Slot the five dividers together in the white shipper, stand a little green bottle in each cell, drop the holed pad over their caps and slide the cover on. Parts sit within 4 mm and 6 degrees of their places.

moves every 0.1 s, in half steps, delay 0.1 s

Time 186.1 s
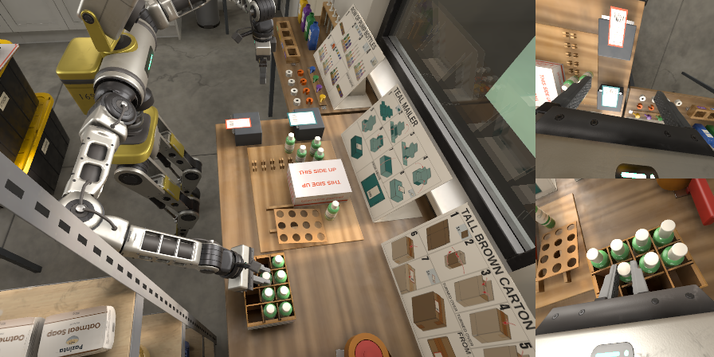C556 R507711310567574501501500400021e409631315 L497663477500600500491500600110e456617536

hold
R500500500500500500510
R500500500500500500508
hold
hold
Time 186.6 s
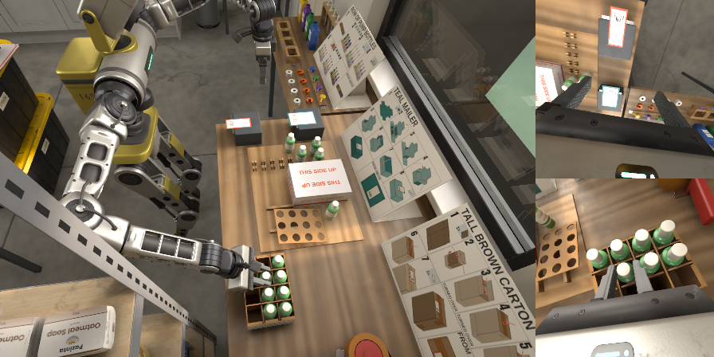C556 R507711310567574501501500400029e409631315 L497663478500600500491500600110e456617536

R500488500
R500468500
R503452518501498503500
R511444551500492507500
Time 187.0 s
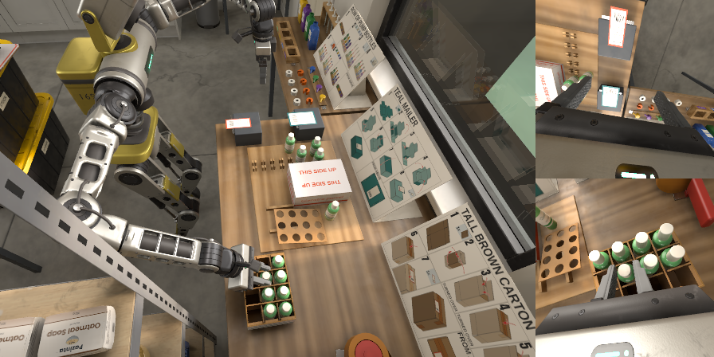C556 R507708310567574501501500400029e408630315 L497663477500600500491500600110e456617536

R520454580498486511503
R526472595498486511500
R528490604500486512500
R529496606500486512500
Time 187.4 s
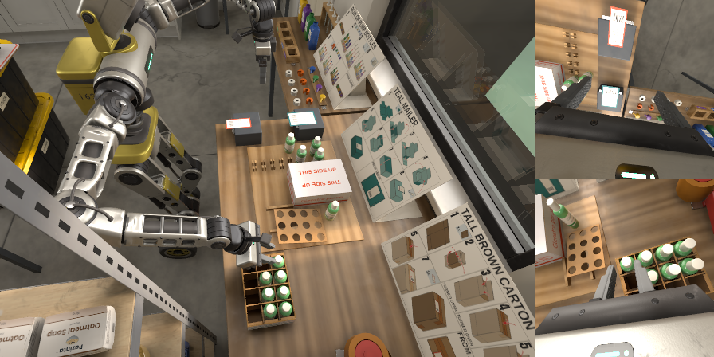C556 R511698326561579506509500400032e410630315 L497663478500600500491500600110e456617536

R528498608498486511500
R526498607497486512500
R527498605497486512503e568544523
R527498605498486511500e577536530
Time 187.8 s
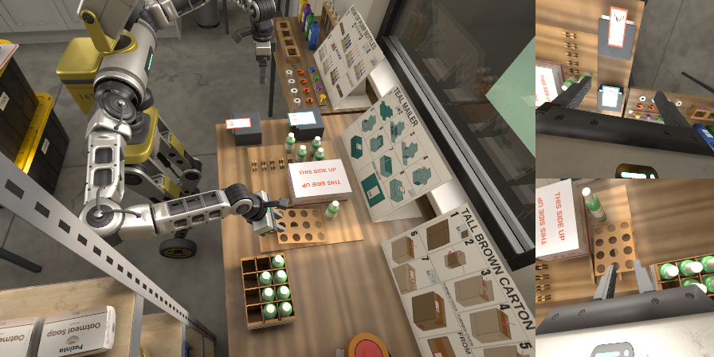C556 R517697349553584511520500402032e421641317 L497663478500600500491500600110e456617536

R529498606498486511500e578538538
R527498605497486512500e580538546
R527498605496486511500
R527498605497486510500
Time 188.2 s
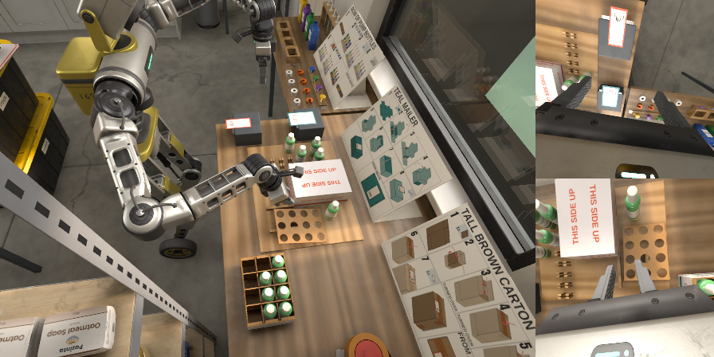C556 R523697372544589514530500405035e438649325 L497663477500600500491500600110e456617536

R526498604497486510503
R526496604497488510500
R527496605496488511500
R527498605494486510500
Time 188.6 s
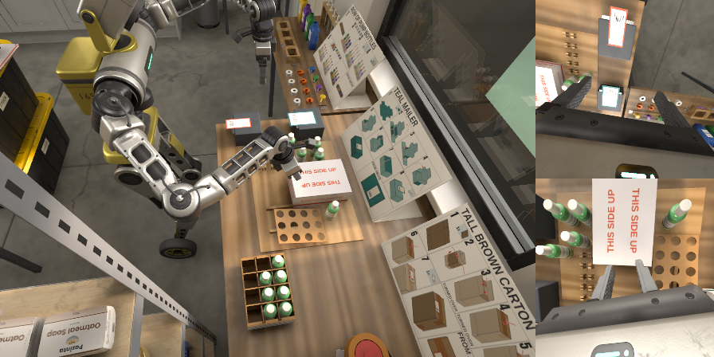C556 R529696395536592516539500408038e455654340 L497663477500600500491500600110e456617536

R527498605495486509500
R526500604495486509500
R524506592495488509503
R519514572496490507500
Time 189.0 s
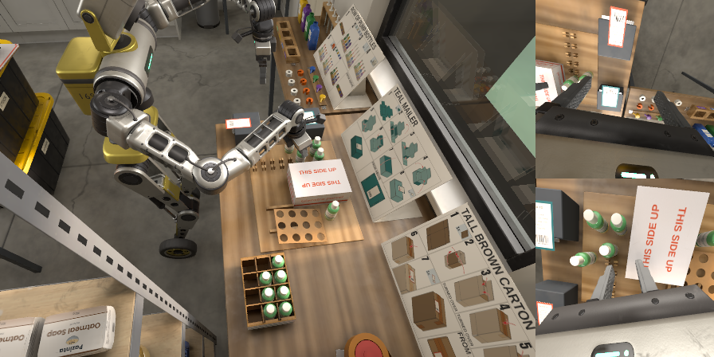C556 R535696418526595515549500413038e469653360 L497663477500600500491500600110e456617536

R513514545498494503500
R505512519499496502500
hold
R500502500
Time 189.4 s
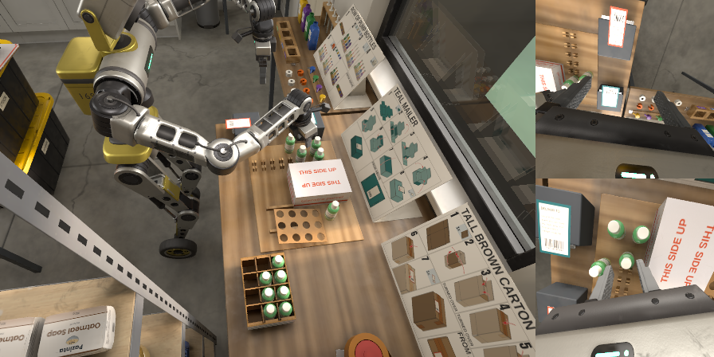C556 R538699429522597514554500416041e473652373 L497663478500600500491500600110e456617536

hold
hold
R500520500
R500540500
R500546500
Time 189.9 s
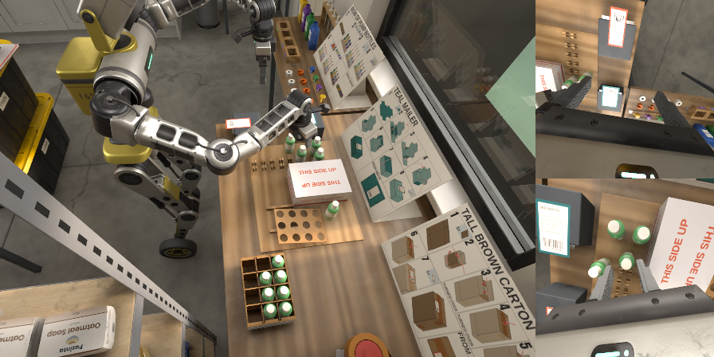C556 R538701429522597514554500416041e473653373 L497663478500600500491500600110e456617536

R500540500
R500530500
R500520500
R500510500
